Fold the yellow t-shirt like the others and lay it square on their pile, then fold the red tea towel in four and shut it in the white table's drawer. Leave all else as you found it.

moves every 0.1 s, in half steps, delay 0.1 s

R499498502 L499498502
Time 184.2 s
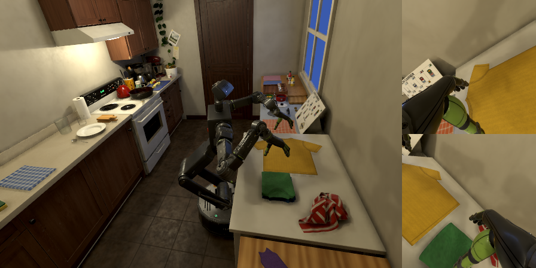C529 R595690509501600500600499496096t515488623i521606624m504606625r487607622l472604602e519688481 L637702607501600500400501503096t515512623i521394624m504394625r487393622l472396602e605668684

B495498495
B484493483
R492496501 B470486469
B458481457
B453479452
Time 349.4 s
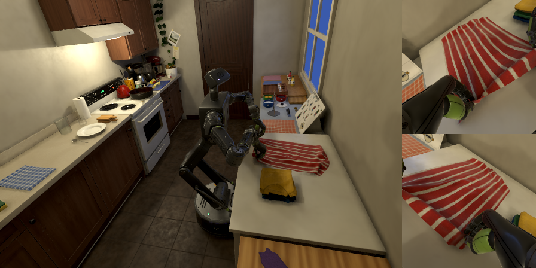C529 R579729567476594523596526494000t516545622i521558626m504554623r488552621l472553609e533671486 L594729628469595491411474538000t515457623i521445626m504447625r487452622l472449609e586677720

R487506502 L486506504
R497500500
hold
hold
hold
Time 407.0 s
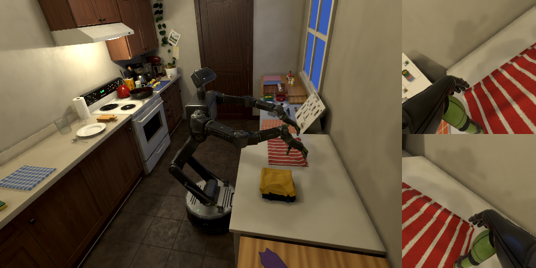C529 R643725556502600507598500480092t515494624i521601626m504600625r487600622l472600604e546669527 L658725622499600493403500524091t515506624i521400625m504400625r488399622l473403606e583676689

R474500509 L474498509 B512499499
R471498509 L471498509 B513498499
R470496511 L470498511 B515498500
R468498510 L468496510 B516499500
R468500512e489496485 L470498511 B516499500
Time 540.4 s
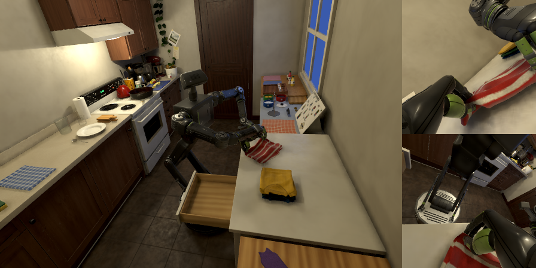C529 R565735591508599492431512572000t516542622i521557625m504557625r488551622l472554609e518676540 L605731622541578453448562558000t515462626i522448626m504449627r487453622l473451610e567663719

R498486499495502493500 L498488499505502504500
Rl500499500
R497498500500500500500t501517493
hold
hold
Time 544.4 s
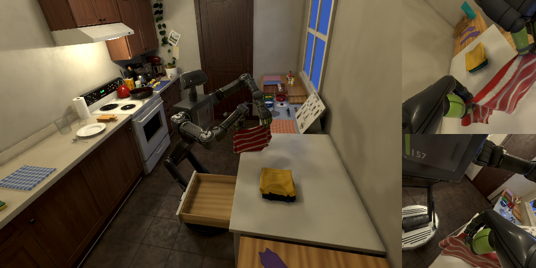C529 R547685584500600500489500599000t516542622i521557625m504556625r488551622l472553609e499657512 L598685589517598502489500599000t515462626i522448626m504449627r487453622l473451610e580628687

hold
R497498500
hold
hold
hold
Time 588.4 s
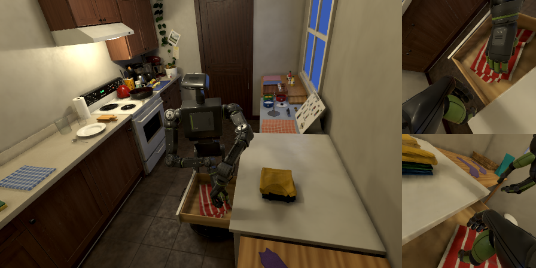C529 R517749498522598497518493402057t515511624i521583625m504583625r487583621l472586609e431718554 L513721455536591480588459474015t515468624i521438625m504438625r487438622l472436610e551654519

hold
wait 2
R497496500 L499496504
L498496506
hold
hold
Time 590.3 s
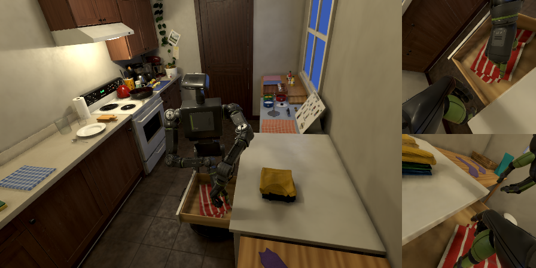C529 R517749498522598497518493402071t515488623i515606624m506543575r490539569l479539563e431718554 L513721455536591480588459474015t515468624i521438625m504438625r487438622l472436610e551654519

R511512493503500497500t500509501i500491501m500500499r500501498
R512512492503498497500t500508502i500492502r500500499l500500499e508494491
R511514493503498497500t500501499i500499499m500500501r500501500
R509514492503498497500t500502499i500497499
R510514495504498498500t500508499i500492499
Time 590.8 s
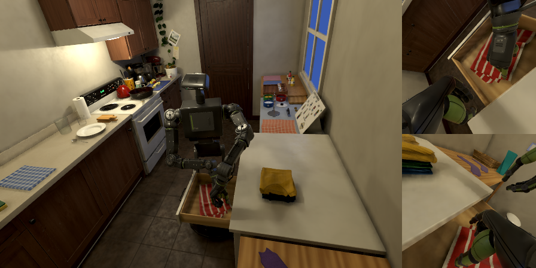C529 R520752496524597500519495402057t515498625i515596626m506543574r490540566l479539559e433717553 L513721455536591480588459474015t515468624i521438625m504438625r487438622l472436610e551654519

R508512494t500503500i500497500
R510512495501500498500t500511501i500489501m500500498r500500498l500500498
R510514495504498498500t500504500i500495500m501500500r500499500l500500501
R507516495t500508500i500496500r500500501l500500501
R507512495501498498500t500500499i500498499m500500501
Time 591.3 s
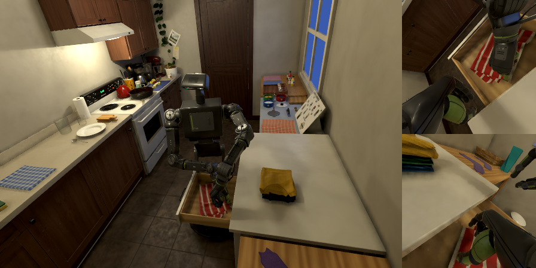C529 R523757494525597504521498402042t515507625i515585626m506543573r490540565l478539558e436717552 L513721455536591480588459474015t515468624i521438625m504438625r487438622l472436610e551654519

R507510498501498498500t500502500i500496500
R504508498t500502500
R501506498t500504500i500496500
R499504502
R499504502t500503500
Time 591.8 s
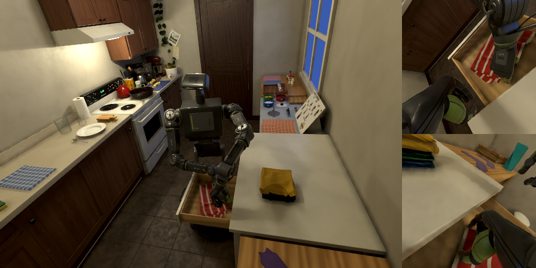C529 R525760493525597505522499402036t515511625i515580625m506543574r490541566l478539560e438716552 L513721455536591480588459474015t515468624i521438625m504438625r487438622l472436610e551654519

Rt500503500i500496500r500500499l501500499
Rt500508499i500491499m500500498r500500497l501500498
Rt500502500i500498500m500501500r500499500l501500500
Rt500499500i500504500m500500501r500500501
Rl500500501
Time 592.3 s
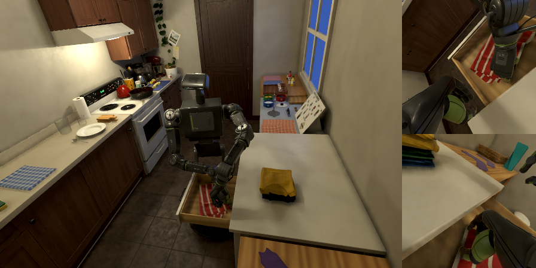C529 R525761493525597505522499402026t515517624i515573625m506543573r490540565l479539559e438717552 L513721455536591480588459474015t515468624i521438625m504438625r487438622l472436610e551654519

Rt500498500
R497502503
R497508503
R496512502
R496510502
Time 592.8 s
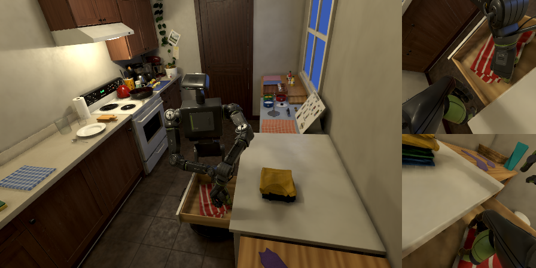C529 R525762493525597505522499402032t515514624i515579625m506543575r490540566l479539560e438717553 L513721455536591480588459474015t515468624i521438625m504438625r487438622l472436610e551654519

R496510502
R497508503
R497506503
R497508503
R497510503500500500500
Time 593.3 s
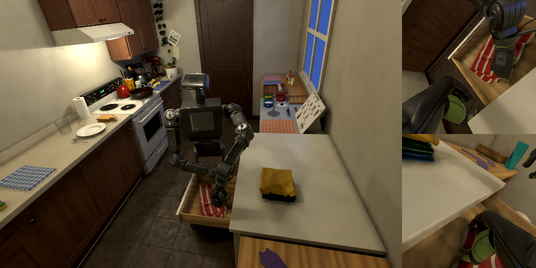C529 R524764493525597504522499402032t515514624i515579625m506543575r490540566l479539560e438718554 L513721455536591480588459474015t515468624i521438625m504438625r487438622l472436610e551654519

hold
hold
R497506503i499500501
R497502503t500502500
Rt500507500i500494500m500500499r500500499l500500499
Rt500513498i501488498m500500497r500500497l500500497
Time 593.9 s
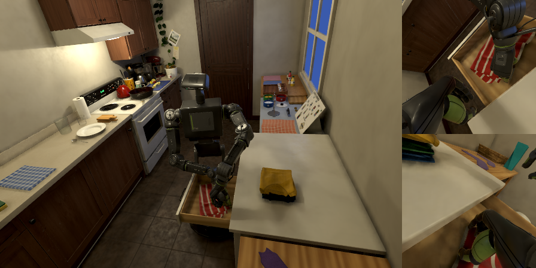C529 R524764493526597504522498403031t515515624i515579626m506543575r490540566l479539560e438718554 L513721455536591480588459474015t515468624i521438625m504438625r487438622l472436610e551654519

Rt500514498i501487498
Rm500500497r500500497
Rt500503500i500497500m500500497r500500497l501501498
Rl501500498
Rt500497501i500501501m500500499r500500499l501500499
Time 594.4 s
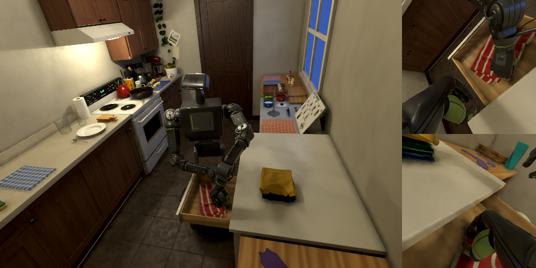C529 R524764493526597504522498402011t515529623i516567624m506543570r490540562l479540556e438718554 L513721455536591480588459474015t515468624i521438625m504438625r487438622l472436610e551654519

Rt500496501i500503501m500500502r500500502l500500502
Rt500495501i499504501r499501504l500499503
Rt500498501i499503501m500500504r500500504l500500504
Rt500504500i500498500m500500502r500500502l500500502
Rt500509499i500493499m500500498r500500498l500501498
Rt500509498
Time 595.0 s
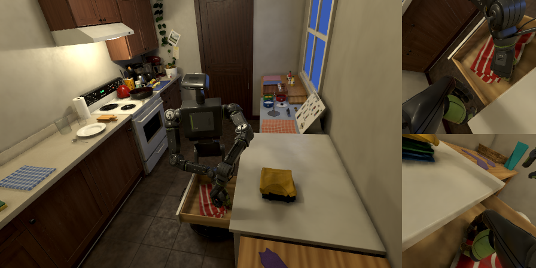C529 R524764493526597504522498402014t516526624i516567625m506543573r490540565l479539559e438718554 L513721455536591480588459474015t515468624i521438625m504438625r487438622l472436610e551654519

Rt500508498i500492498m500500497r500500497
Rt500506499i500494499m500500497r500500497l501501498
Rt501505499i501494499m500500497l501501498
Rt500508498i501492498m500500497r500500497l500501498
Rt501510497i502491497m500500497r500500497l500500498
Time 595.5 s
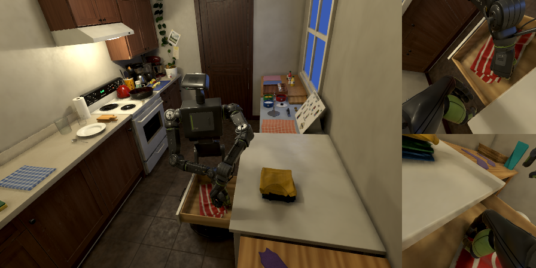C529 R524764493525597504522499402000t516537622i516557623m506543567r490541561l479541555e438718554 L513721455536591480588459474015t515468624i521438625m504438625r487438622l472436610e551654519

Ri501492498l500500498
Rt501510497i502491497m500501498r500501497l500500498
Rt501512496i502488496m500501498l500501498
Rt501514495i502487495
Rt501515494i502485494m500501499r499501499l500501499
Rt501516494m500501499
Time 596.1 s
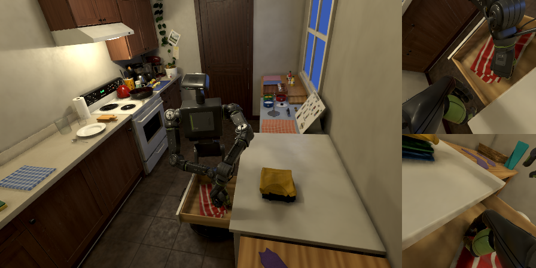C529 R524764493525597505522499402000t516540622i517555623m507544563r490542557l478542551e438718554 L513721455536591480588459474015t515468624i521438625m504438625r487438622l472436610e551654519

Ri502485494r499501499
Rr500501499
Ri502484493
Rt502517493
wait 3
R499494502
R499486502
R497482500
R498482499
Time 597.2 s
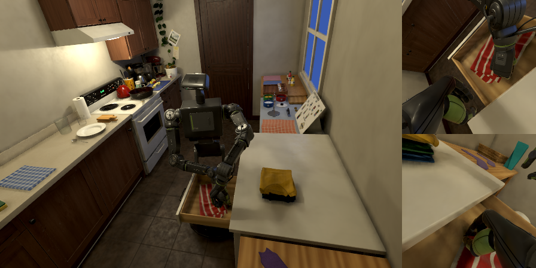C529 R524763493525597505522499402000t516540622i516555624m507545563r490543556l478542551e438718554 L513721455536591480588459474015t515468624i521438625m504438625r487438622l472436610e551654519

R498486499i503483493
R497488500500502500500
hold
R496494499500504500500
R494494498500506500500
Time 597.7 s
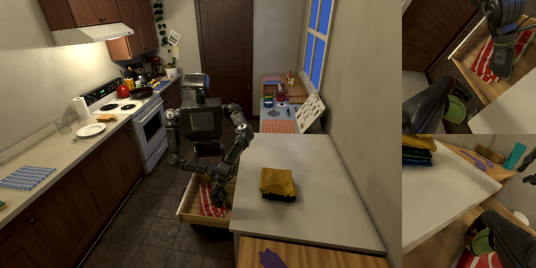C529 R523761493525597504521499402000t516540622i516555624m507545562r490543556l478542551e437717553 L513721455536591480588459474015t515468624i521438625m504438625r487438622l472436610e551654519

R494494495499508502500t502518493
R492496494499510502500
R491496492500510500500
R489496491500512500500i503482493
R488496490499514502500e502494494
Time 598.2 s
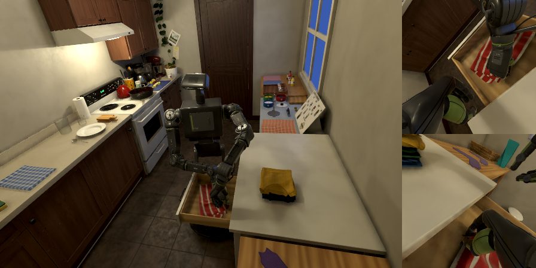C529 R522760490525597502512499401000t516540623i516555624m507545562r490543556l478542551e438717553 L513721455536591480588459474015t515468624i521438625m504438625r487438622l472436610e551654519

R486498488499516502500i503482492e502492491
R486496486499516502500t502519492i503482492e502490488
R486498486499518502500t502520492e503486484
R486496486499518502500e500484482
R491496492500512500500i494485493e500488487
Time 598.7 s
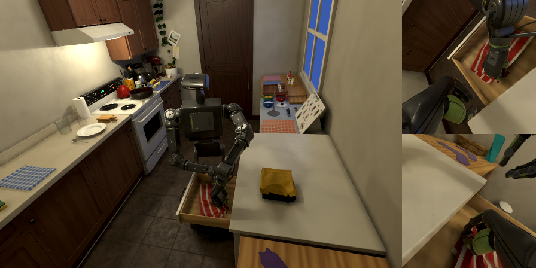C529 R518760486524597498497498400000t513544621i526550624m507545562r490543556l478542551e438715551 L513721455536591480588459474015t515468624i521438625m504438625r487438622l472436610e551654519

Ri494491495
Rt505505498i496493497
Ri500495497
hold
Rt508505499
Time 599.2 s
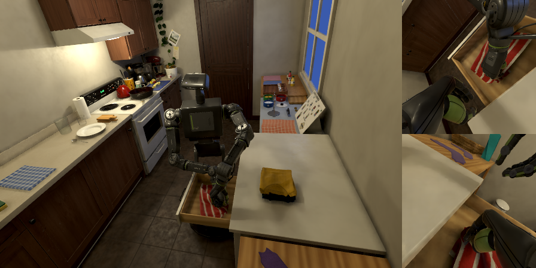C529 R517760485524597497493499400000t509554617i519541619m506545562r490543556l478542551e438714549 L513721455536591480588459474015t515468624i521438625m504438625r487438622l472436610e551654519

Ri501496498
hold
Rt508506498
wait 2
R498498499t508504499i501498499m500499501r500500501
R497498495t507495503i499506503m500501504r500499502l500500502
R497496492t505482506i497517506m500499509r500498505l501497505
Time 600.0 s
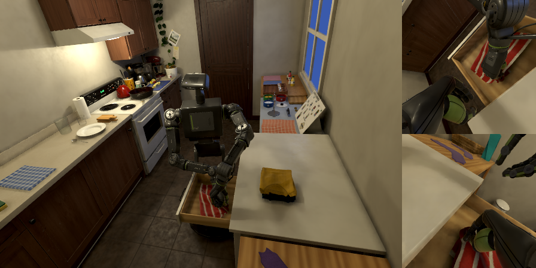C529 R518760485524597497493499400000t509554618i519541619m506545563r490543556l478542551e438714549 L513721455536591480588459474015t515468624i521438625m504438625r487438622l472436610e551654519

R498496490t505481506i497519506m500499510r500498509l501498505e500488487
R497498492t504477505i497521505l500499503e499488486
R495498493t506483504i497516504m500499504l500500502
R497496495t504486502i498512501r500500502l500500502
R497496495t502496501i499504500
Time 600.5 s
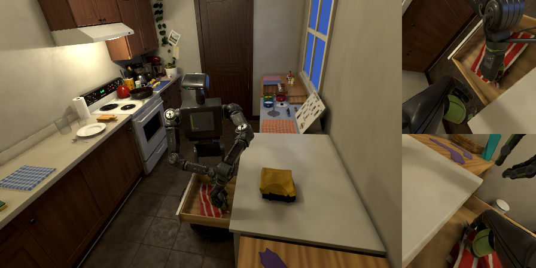C529 R517760483524597497493499400005t513533624i516561625m506544573r490540565l478540556e438712547 L513721455536591480588459474015t515468624i521438625m504438625r487438622l472436610e551654519

R498498496t501492500i499508500l500500502
R498498496t500497500i499503500e501490490
Rt500492500i499508500e499490489
R496498499t500497500i500503500l501499501
R497498500t500491500i500509500
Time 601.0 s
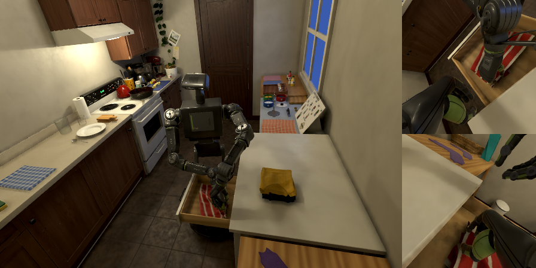C529 R517760481524597497493499400017t515524624i515569625m507543574r490540566l478540559e438710546 L513721455536591480588459474015t515468624i521438625m504438625r487438622l472436610e551654519

Ri500506500
hold
hold
hold
Ri500501500
R499492502t500499500
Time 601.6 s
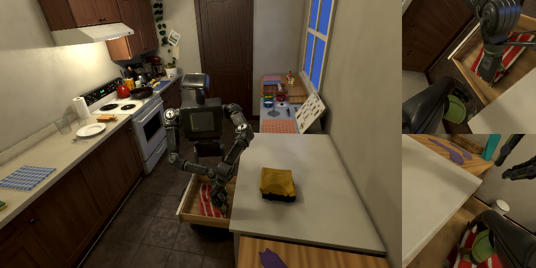C529 R517760481524597497493499400030t515516624i515578625m506543574r490540566l479539560e438710546 L513721455536591480588459474015t515468624i521438625m504438625r487438622l472436610e551654519

R499482502
R497474503t500498500i500502500
R499470504
R499470507
R498474512500498500500
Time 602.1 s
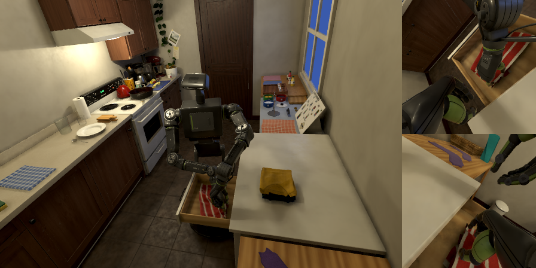C529 R516755481524597497493499400032t515514624i515580625m506543574r490540566l479539560e437710545 L513721455536591480588459474015t515468624i521438625m504438625r487438622l472436610e551654519

R497480516
R497480521500496500500
R497482529499496502500
R494484535497494500500
R495488540497494500500
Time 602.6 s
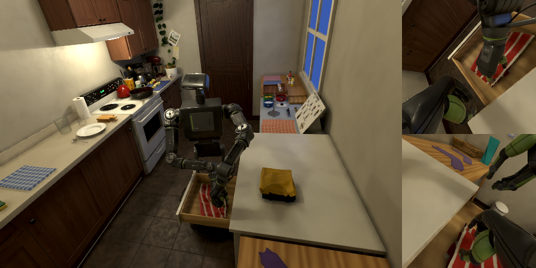C529 R516750486524597497496498400033t514514624i515580625m506543574r490540566l479539560e434710545 L513721455536591480588459474015t515468624i521438625m504438625r487438622l472436610e551654519

R495490543497494500500e478506507
R496492533498494499500
R498494514500496500500
hold
hold
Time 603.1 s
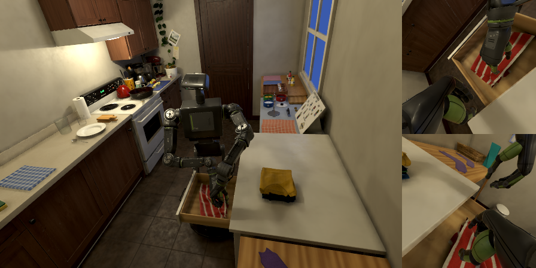C529 R515748494524597496501496400033t514514624i515580625m506543574r490540566l479539560e429712547 L513721455536591480588459474015t515468624i521438625m504438625r487438622l472436610e551654519

Rt500502500i500499500
R508504499492500501500t501504500i501497500
R517510496485498503500t501509499i501492499m500500498r500500498l500500498
R518514494482496503500t500503500i500497500m499500500r500501500l500500499
R516512493482496503500t501509499i501491499m500500498r500501498l500500498
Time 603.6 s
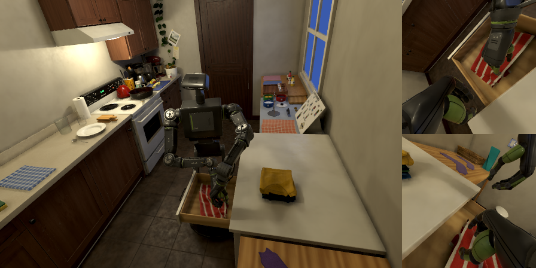C529 R517749493523597491501491400028t515517624i515577625m506543574r490540566l479539559e431712547 L513721455536591480588459474015t515468624i521438625m504438625r487438622l472436610e551654519

R515512495483498501500t500501500i500499500m500500501r500500501l500500501
R511512496485498503500t500507499i500492499m500500498r500500499l500500499
R508512497485498503500t499499501i499500501m500500501r500500501l500500501
R508512497486498501500t500505500i500495500m500500499r500500499l500500499
R507512498489498501500t500500501i500500501m500500502r500500501l500500501
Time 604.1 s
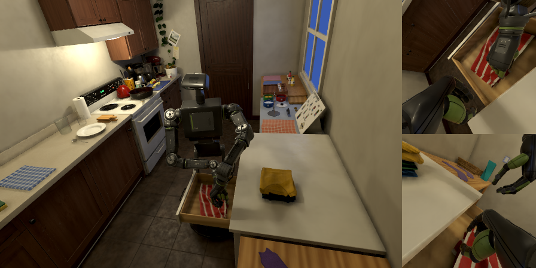C529 R521753490521595477504476403017t515525623i515569624m506543572r490540565l479539558e434714549 L513721455536591480588459474015t515468624i521438625m504438625r487438622l472436610e551654519

R505512497489498501500t500499500i500501500
R505512497489498501500i500502500
R504510498490498502500t500501500i500499500
R503510500490498502500t500506499i500494499m500500499r500500499
R500510500492500501500t500501500i500499500m500501500r500500501
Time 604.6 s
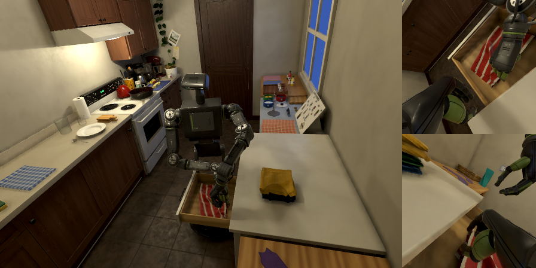C529 R523756489520592468506466406018t515524624i516570625m506543574r490540566l478539559e436715551 L513721455536591480588459474015t515468624i521438625m504438625r487438622l472436610e551654519

R500506500t500505499i500496499m500500499r500500499
Rt500497501i500502501m500500501r500500501
hold
Rt500497501
R499498502
R499506502i499500500
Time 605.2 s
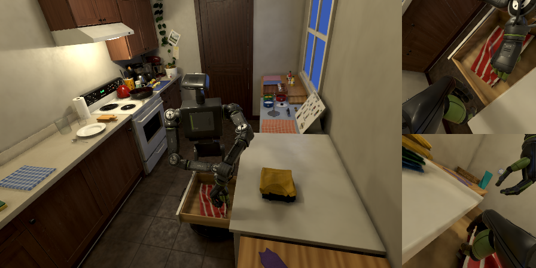C529 R523758488520591464506463408016t515525624i516569626m506543574r490540566l478539559e437716552 L513721455536591480588459474015t515468624i521438625m504438625r487438622l472436610e551654519

R499514502e503498497
R500516503
R500512500
R499512502
R499508502
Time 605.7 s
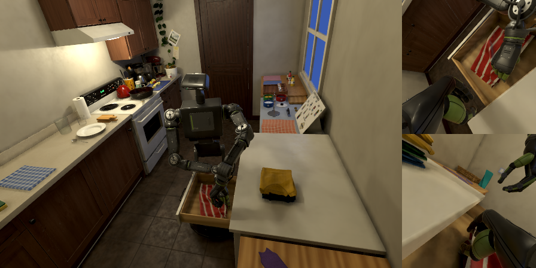C529 R523761488520591464506463407016t515525625i515569626m506543574r490540566l478539559e437716552 L513721455536591480588459474015t515468624i521438625m504438625r487438622l472436610e551654519

R499506502
R499508502
R500508500t499497501
R501506498498500499500t499496501
R504506493498500496500t499494501e505494494
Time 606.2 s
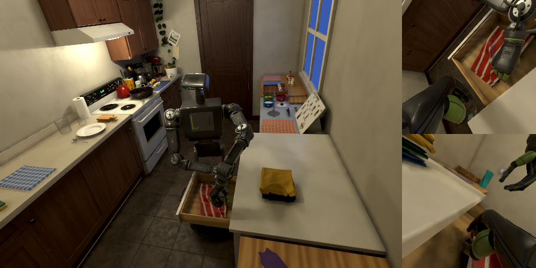C529 R524762488520591464507462408013t515528624i515569626m506543574r490540566l478539559e438717552 L513721455536591480588459474015t515468624i521438625m504438625r487438622l472436610e551654519

R508506491500500494500t500494501e506490490
R509506489501500493500t500493501e509490489
R509506489501500493500e511492491
R509506489501500493500t501492501e510494495
R509508489499500492500e510498498
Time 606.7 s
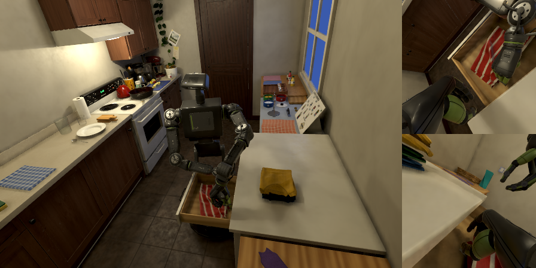C529 R526762486525590465505462408014t514527624i515569626m506543574r490540566l478539559e439714550 L513721455536591480588459474015t515468624i521438625m504438625r487438622l472436610e551654519

R506508490499500492500t501492501
R503508487501500493500
R500508484501500493500
R500508484500500494500t500493501
R499508483500500494500
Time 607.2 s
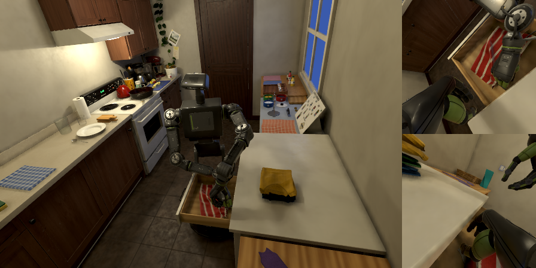C529 R529762482532588466503463407017t516524624i515569626m506543574r490540566l478539559e441713549 L513721455536591480588459474015t515468624i521438625m504438625r487438622l472436610e551654519

R497508482500500494500
R496508480498500493500t498496501e502494494
R494508479498500493500t497497501e502490491
R495508485t496498501
hold
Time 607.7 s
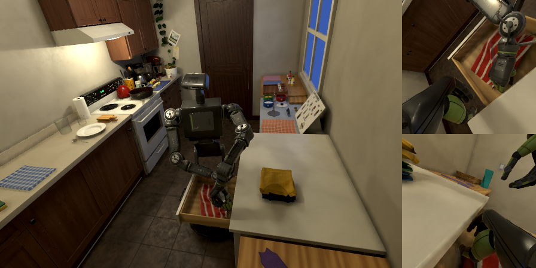C529 R530762478538586466502463407019t518522625i515569626m506543574r490540566l478539559e441712547 L513721455536591480588459474015t515468624i521438625m504438625r487438622l472436610e551654519

R496510499499500502500t494499501
Rt494500500
hold
R493510496t494500500
R491508492t494499500
R490506487497504503500
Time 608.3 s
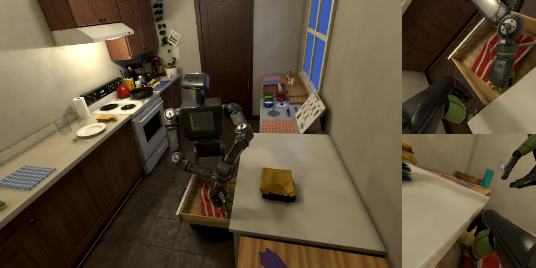C529 R530762477539586467502463407017t517524625i515569626m506543574r490540566l478539559e441711547 L513721455536591480588459474015t515468624i521438625m504438625r487438622l472436610e551654519

R489506485499504504500t493498500
R489504485499504504500
R489504485499504504500t494498499
R488504487498502506500
R488504487498502506500
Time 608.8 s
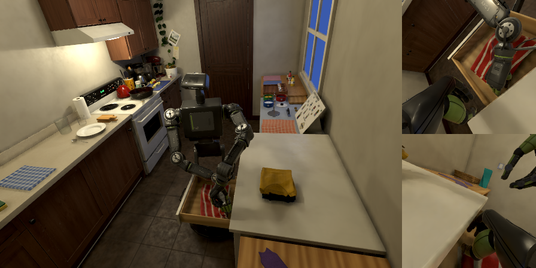C529 R528762473536587465501463407015t514526624i515569626m506543574r490540566l478539559e443710546 L513721455536591480588459474015t515468624i521438625m504438625r487438622l472436610e551654519

R488502487499504504500
R486502488500504506500t497496501
R488502490499504507500t498496501
R486502488499504507500
R486504488500504506500
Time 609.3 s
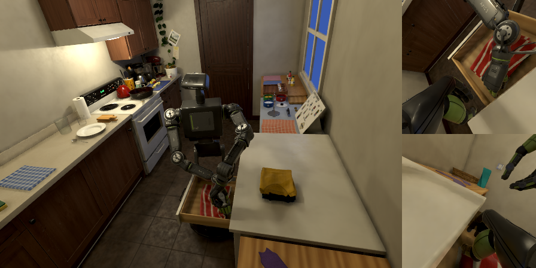C529 R526762470531588464500462407016t513525624i515569626m506543574r490540566l478539559e444709545 L513721455536591480588459474015t515468624i521438625m504438625r487438622l472436610e551654519

R483504489499504507500t499497500
R482504490499506507500
R482504490499506507500
R484502491499504507500
R487502497499502507500t498497501
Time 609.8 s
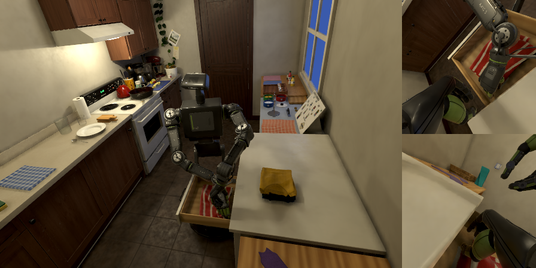C529 R523762467524590463499462407016t514525624i515569626m506543574r490540566l478539559e445708544 L513721455536591480588459474015t515468624i521438625m504438625r487438622l472436610e551654519

Rt499497501
R494502500
R494502500500502500500
R494500500t498496501 L500496503
R496488502 L506488500
R496474502e488490487 L511478499
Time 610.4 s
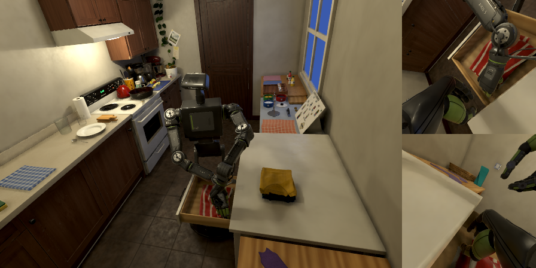C529 R522762467522590463499462407016t515525624i515569626m506543574r490540566l478539559e446707544 L513721455536591480588459474015t515468624i521438625m504438625r487438622l472436610e551654519

R495462506500498500500t500499500 L514474502
R491458513502498501500t501502499 L515474505
R486460522503496503500t501503499 L512476505
R482464527503494503500t501503500i500499500 L512482505
R479472527503492503500t501502500 L510486506e506488502
